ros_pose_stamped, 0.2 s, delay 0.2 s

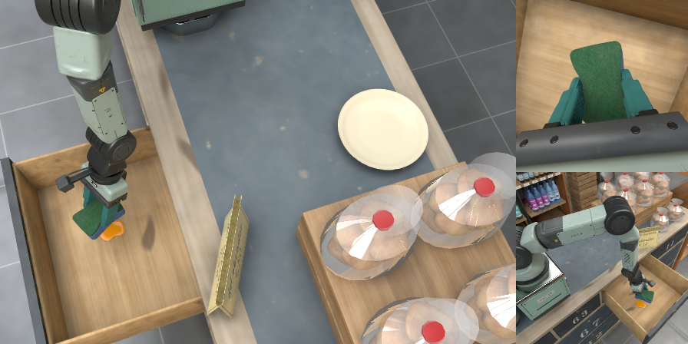R 430 -323 816, 23 -35 -91, -90 -44 -6, 49. Camera 909 -186 2013, -35 17 -92, 33 94 5
pose: {position: {x: 0.4295, y: -0.3232, z: 0.8155}, orientation: {x: 0.825, y: -0.521, z: 0.198, w: 0.088}}
gripper: {position: 0.0493}

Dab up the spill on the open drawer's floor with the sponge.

pose: {position: {x: 0.4297, y: -0.3188, z: 0.7244}, orientation: {x: 0.825, y: -0.521, z: 0.200, w: 0.087}}
gripper: {position: 0.0480}
